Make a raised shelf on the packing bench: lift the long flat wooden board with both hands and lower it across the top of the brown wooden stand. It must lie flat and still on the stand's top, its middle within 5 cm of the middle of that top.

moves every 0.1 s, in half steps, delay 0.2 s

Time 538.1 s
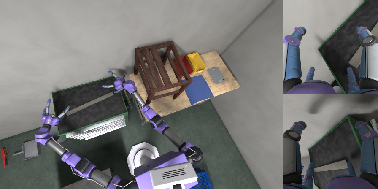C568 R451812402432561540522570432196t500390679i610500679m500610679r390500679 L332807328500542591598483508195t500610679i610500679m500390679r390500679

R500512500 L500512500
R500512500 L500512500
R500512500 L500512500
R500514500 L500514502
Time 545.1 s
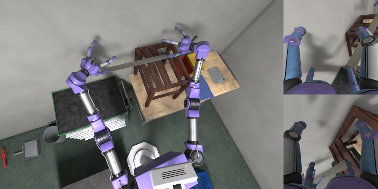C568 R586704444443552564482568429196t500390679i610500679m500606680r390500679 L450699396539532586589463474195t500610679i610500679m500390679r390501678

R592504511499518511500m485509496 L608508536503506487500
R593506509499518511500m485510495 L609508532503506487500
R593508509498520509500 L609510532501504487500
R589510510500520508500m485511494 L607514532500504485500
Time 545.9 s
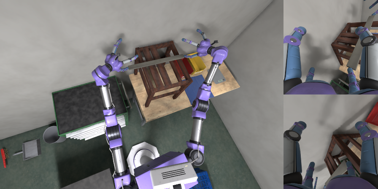C568 R629709448457551575468569435196t500390679i610500679m500606680r390500679 L488705407550532581584460464195t500610679i610500679m500390679r388501678

R530516503498510509500m484515493 L553518515503500487500r511513503
R515514502498508509500 L540516512r511513503
R502510501m484515493 L527512508
R494508501498506509500m484515493 L520508507r512513503
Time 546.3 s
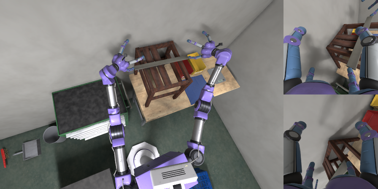C568 R639713448461551577466570437196t500390679i610500679m500608679r390500679 L497709409552532579583459462195t500610679i610500679m500390679r389501678

L518504506r512512503
Rm484513493
hold
hold
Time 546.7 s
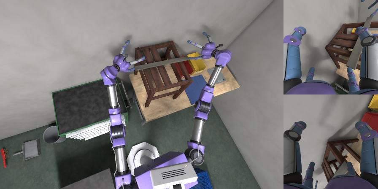C568 R640715448462551577466570437196t500390679i610500679m500610679r390500679 L498711410552532579583459462195t500610679i610500679m500390679r391501679

hold
R486498502
R486502502 L516502504r509512502
R486506502 L516506504
R488508501 L516510506r508512502
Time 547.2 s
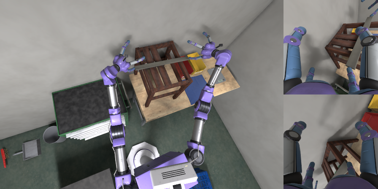C568 R640715448462551577466570437196t500390679i610500679m500610679r390500679 L498711409552532579583459462195t500610679i610500679m500390679r392501679

R488508501 L516510506r507512502
R486506502 L516510504
R486508502m484512492 L516508504r507512502
R488510501 L516510504r507512502
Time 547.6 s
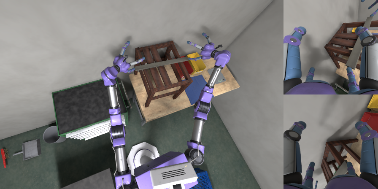C568 R640718448462551577466570437196t500390679i610500679m500610679r390500679 L498714410552531579583459462195t500610679i610500679m500390679r391500679

R488512501 L516510504
R486512503m485516492 L516514506501496489500r506512502
R500498502500500500500m486518492 L500498502500500500500r504512501
Rm487519492 L501496504r501511500
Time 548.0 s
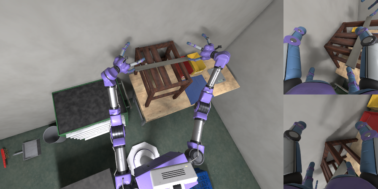C568 R640719448462551577465569437196t500390679i610500679m498605679r390500679 L498715409552532579583459462195t500610679i610500679m500390679r395501681

Rm490516493 Lr500508500
R494500501m494510495 Lr500506500
Rm495507497 Lr501506500
Rm496506497 Lr502505500
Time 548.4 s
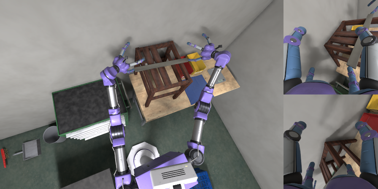C568 R641719448462552577468570437196t500390679i610500679m492616676r390500679 L497715409552534578583461461195t500610679i610500679m500390679r392505680

R494502501m497505498 Lr501504500
R497506503m498504498 L505504503r501503500
R503508505m496502499 L498508500r501502500
R514504507m496500500 L487506497
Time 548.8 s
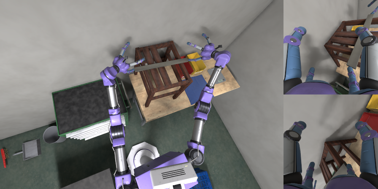C568 R640719448462552577467570436196t500390679i610500679m494617676r390500679 L497715409553533578583461461195t500610679i610500679m500390679r392504679

R527498508m498498501 L476500494r500501500
R531492509m507494502 L469492493r499497500
R528482503m509493503 L473478492r498495499
R518464489m508495502 L484458494r498495499
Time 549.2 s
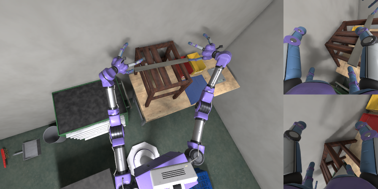C568 R645719449462551577466569437196t500390679i610500679m492615677r390500679 L493715408552532579583459462195t500610679i610500679m500390679r392505679

R517454471m504497501 L490442492
R520460447 L488432485
R521468429 L483428473
R524474415 L476430463
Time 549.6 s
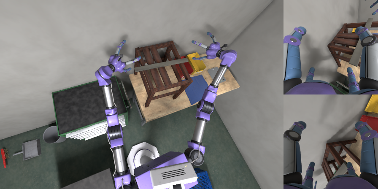C568 R649711444462551577465570437196t500390679i610500679m500610679r390500679 L490704406553531579583459461195t500610679i610500679m500390679r390500679

R525474411 L470434454
R524478415 L467442451
R520484427 L469450452
R516488442 L476464463
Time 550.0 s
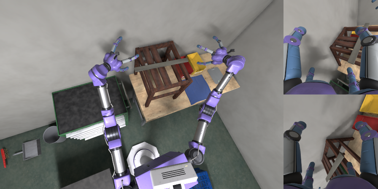C568 R654706426463550578465570438196t500390679i610500679m500609679r390500679 L484690397552531579583459462195t500610679i610500679m500390679r390500679

R512492460 L484476477
R505496480 L493490489
R502500493 L497498497
hold
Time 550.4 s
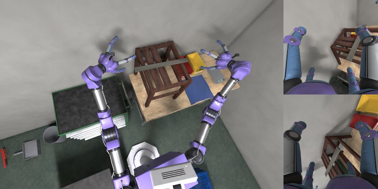C568 R657704416462551578465570438196t500390679i610500679m500609679r390500679 L480684391552531579583459462195t500610679i610500679m500390679r390500679

R500500500
hold
hold
hold
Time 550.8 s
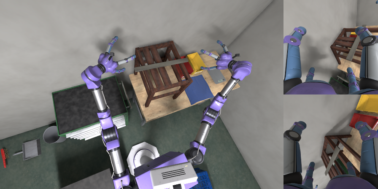C568 R657704416462551577465570437196t500390679i610500679m500609679r390500679 L480684391552532579583459461195t500610679i610500679m500390679r390500679

hold
hold
hold
hold
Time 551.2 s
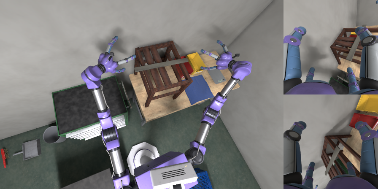C568 R657704416462551577465570437196t500390679i610500679m500609679r390500679 L480685391552532579583459461195t500610679i610500679m500390679r390500679

hold
hold
hold
hold
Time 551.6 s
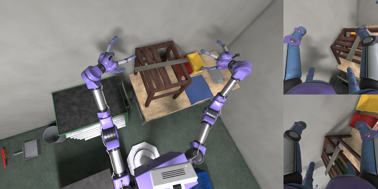C568 R657704416462551577465570437196t500390679i610500679m500609679r390500679 L480685391552532579583459461195t500610679i610500679m500390679r390500679

done
